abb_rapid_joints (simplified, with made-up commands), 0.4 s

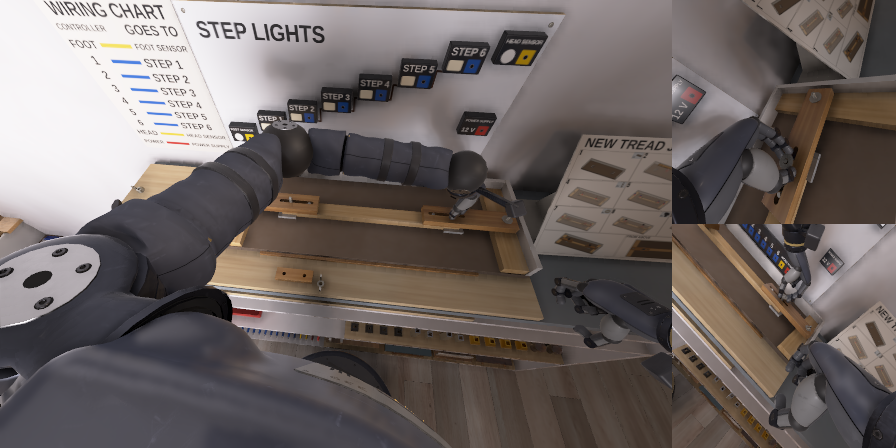R joints 63 90 -80 130 73 -40 9, 406 -302 992, 0 0 -100, 82 57 0, 22, tips 17 21 107, 17 72 108, 6 44 74, -10 40 66, -21 39 59. L joints 75 10 -89 83 43 -66 61, 587 -79 966, 0 0 -100, -94 35 0, 17, tips 14 -30 124, 23 -61 125, 6 -63 125, -10 -43 56, -22 -42 51. Torso joints 769. Base. Head 26 56. Camera 114 31 1469, 50 25 -83, 44 -90 0
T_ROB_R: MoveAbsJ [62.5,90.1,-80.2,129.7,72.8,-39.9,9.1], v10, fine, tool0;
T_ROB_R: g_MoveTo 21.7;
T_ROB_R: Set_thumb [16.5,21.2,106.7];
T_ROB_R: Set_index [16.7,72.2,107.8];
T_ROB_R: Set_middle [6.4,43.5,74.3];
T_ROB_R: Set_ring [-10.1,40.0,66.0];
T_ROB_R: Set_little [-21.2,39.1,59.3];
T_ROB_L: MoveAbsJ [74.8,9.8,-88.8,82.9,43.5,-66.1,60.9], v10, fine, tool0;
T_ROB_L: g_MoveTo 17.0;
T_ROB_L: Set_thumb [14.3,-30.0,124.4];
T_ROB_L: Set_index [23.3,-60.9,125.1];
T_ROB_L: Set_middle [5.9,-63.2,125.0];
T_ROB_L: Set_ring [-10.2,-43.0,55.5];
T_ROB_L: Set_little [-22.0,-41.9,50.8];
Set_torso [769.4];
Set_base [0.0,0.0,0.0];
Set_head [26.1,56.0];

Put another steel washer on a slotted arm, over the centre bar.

T_ROB_R: g_MoveTo 21.6;
T_ROB_R: Set_thumb [16.5,21.1,106.7];
T_ROB_R: Set_index [16.7,72.0,107.7];
T_ROB_R: Set_middle [6.4,43.5,74.4];
T_ROB_R: Set_ring [-10.2,40.2,65.6];
T_ROB_R: Set_little [-21.6,39.1,59.4];
T_ROB_L: MoveAbsJ [74.3,9.7,-89.1,82.7,43.0,-65.7,61.0], v20, fine, tool0;
T_ROB_L: g_MoveTo 2.7;
T_ROB_L: Set_thumb [14.3,-33.1,124.4];
T_ROB_L: Set_index [23.3,-59.9,125.1];
T_ROB_L: Set_middle [5.9,-61.3,125.0];
T_ROB_L: Set_ring [-10.6,-42.5,56.0];
T_ROB_L: Set_little [-21.4,-41.5,51.2];
Set_head [25.9,56.0];
